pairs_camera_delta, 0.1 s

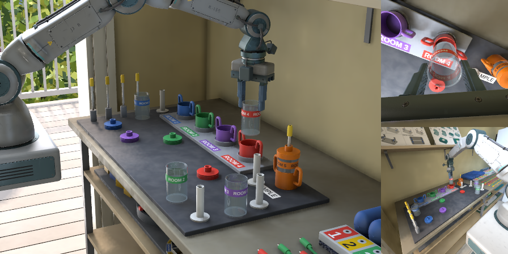R 169 -63 1635, 0 95 32, 81 19 -56, 52. Base. Camera 656, 0 -95 -33

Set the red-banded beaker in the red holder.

position x=+1 y=+16 z=+5 grip=-2 | base forward=+0 left=+0 turn_left=+0.0
